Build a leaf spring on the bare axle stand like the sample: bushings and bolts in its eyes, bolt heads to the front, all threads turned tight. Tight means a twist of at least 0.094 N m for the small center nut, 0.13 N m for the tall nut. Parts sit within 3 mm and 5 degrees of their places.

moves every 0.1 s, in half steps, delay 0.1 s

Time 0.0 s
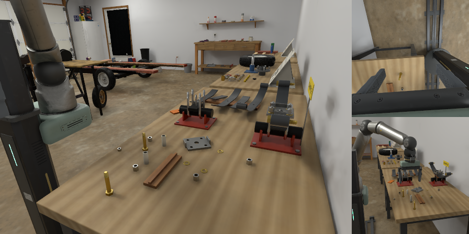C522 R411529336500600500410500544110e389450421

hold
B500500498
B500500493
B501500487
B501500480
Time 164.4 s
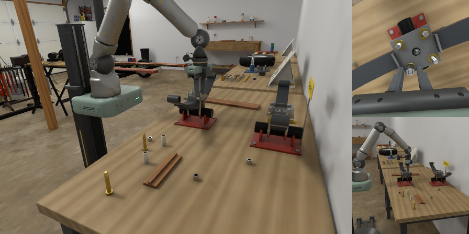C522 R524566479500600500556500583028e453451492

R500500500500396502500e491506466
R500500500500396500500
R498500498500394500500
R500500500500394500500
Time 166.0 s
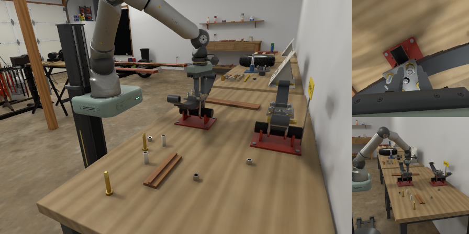C522 R524565479500600500425500434028e446462465

R500500500500500500472
hold
hold
hold
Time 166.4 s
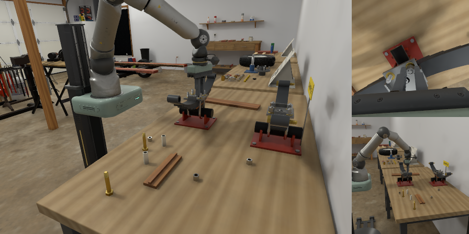C522 R524565479500600500425500433016e446462465

R500502500500508500500
R500502500500544500500
R500502500500584500500
R500502500500604500500
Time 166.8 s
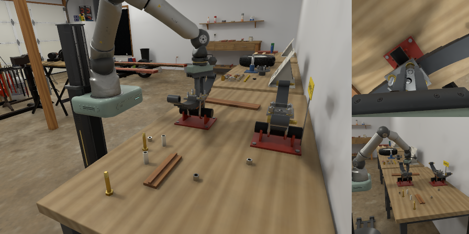C522 R524565479500600500408500461016e447459469

R500502500500606500500
R500502500500606500500
R500502500500606500500e508488529
R500502500500606500500
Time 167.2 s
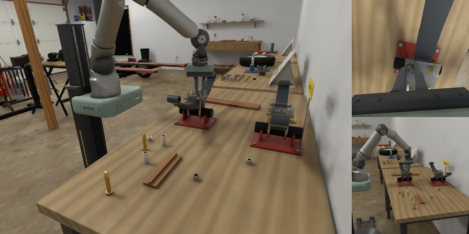C522 R524565479500600500405500531016e449456475

R500502500500606500500
R500502500500604500500
R500502500502604500500
R500502500500606500500
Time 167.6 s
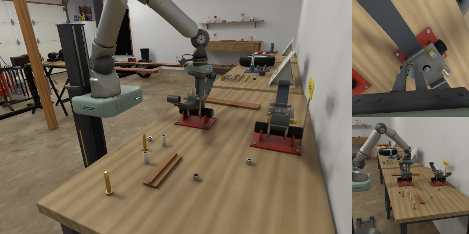C522 R524565479500600500456500590016e450454482

R500502500500606500500
R500502500500606500500
R500502500500606500500
R500502500500606500500
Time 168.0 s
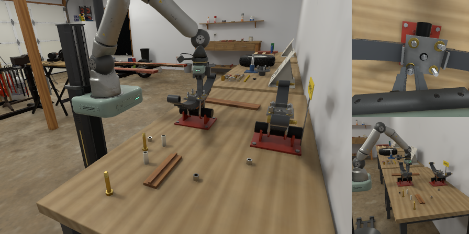C522 R524565479500600500535500594016e452452489

R500502500500604500500
R500502500500604500500
R500502500500606500500e506498517
R500502500500606500500
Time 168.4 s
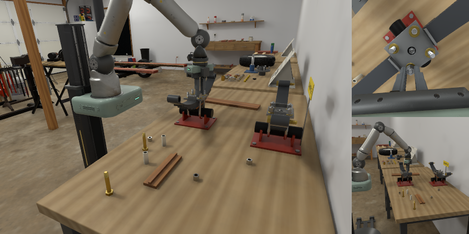C522 R524565479500600500591500540016e454451496

R500502500500606500500
R500502500500606500500
R500502500500606500500
R500502500500606500500
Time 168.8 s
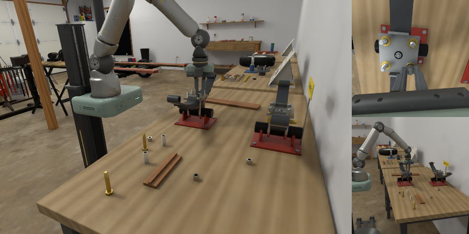C522 R524565479500600500592500462016e456451500

R500502500500606500500
R500502500500606500500
R500502500500598500500
R500502500500560500500
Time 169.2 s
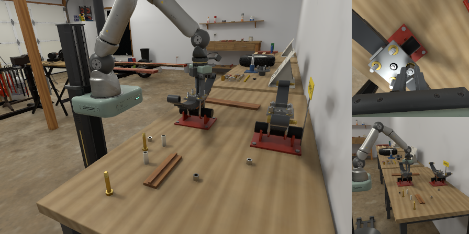C522 R524566479500600500529500404016e459451507

R500502500500520500500
hold
hold
R500500500500500500512
hold
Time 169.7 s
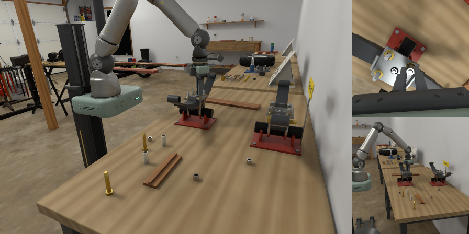C522 R524566479500600500520500402016e459451508

hold
hold
R500500500500474500500
R500500500500432500500
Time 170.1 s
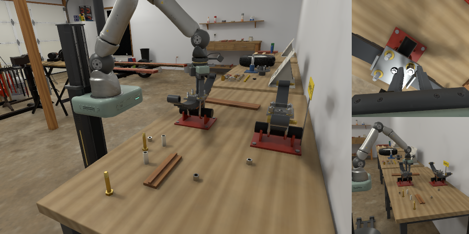C522 R524566479500600500527500404028e459451508

R500500500500404500500
R500500498500396500500
R500500500500394500500
R500500500500394500500e489500468
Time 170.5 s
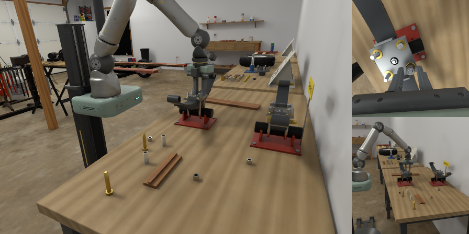C522 R524566479500600500586500449028e457451503

R500500500500394500500
R500500498502394500500
R500500502502396500500
R500500500500396500500
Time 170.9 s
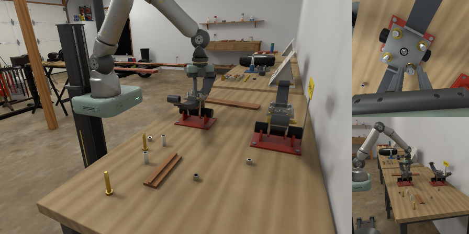C522 R524566479500600500596500527028e455451496

R500500500500394500500
R500500500500394500500
R500500500500394500500
R500500500500394500500
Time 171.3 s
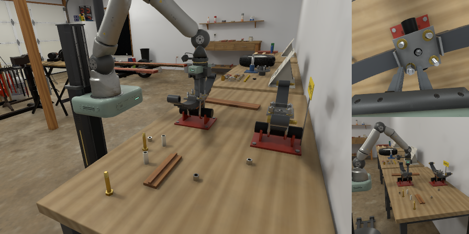C522 R524565479500600500556500583028e453452492

R500500500500394500500
R500500500500396500500e491508464
R500500500500396500500
R500500498500394500500
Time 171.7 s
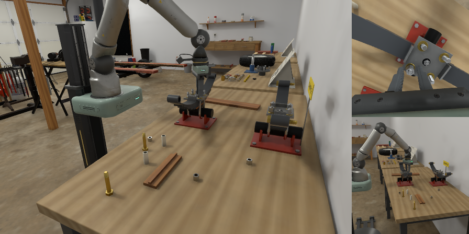C522 R524565479500600500470500595028e451453484

R500500502500394500500
R500500500500394500500
R500500500500394500500
R500500500500394500500
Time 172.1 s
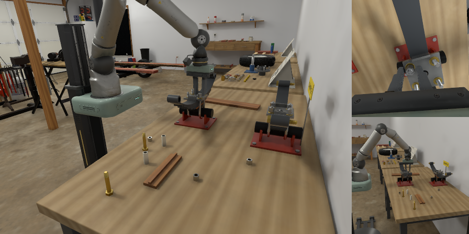C522 R524565479500600500410500544028e449455477

R500500500500394500500
R500500500500396500500e490520458
R500500500500396500500
R500500500500394500500
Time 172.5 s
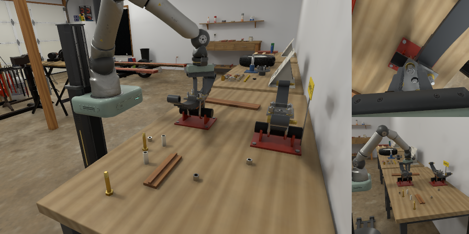C522 R524565479500600500406500466028e447459469

R500500500500418500500
R500500498500462500500
hold
R500500500500500500500
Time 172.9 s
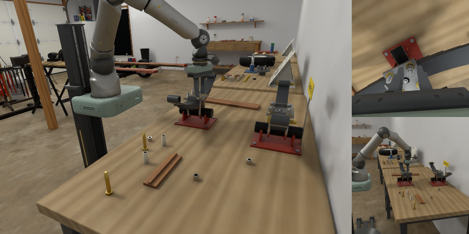C522 R524565479500600500425500434028e446462465

R500500500500500500472
hold
hold
hold
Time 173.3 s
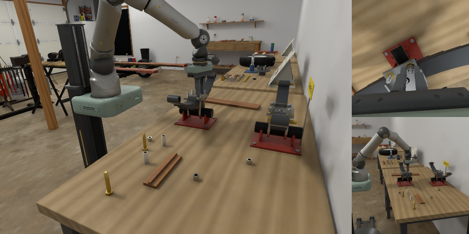C522 R524565479500600500425500433016e446462465

R500502500500524500500
R500502500500568500500
R500502500500596500500
R500502500500604500500
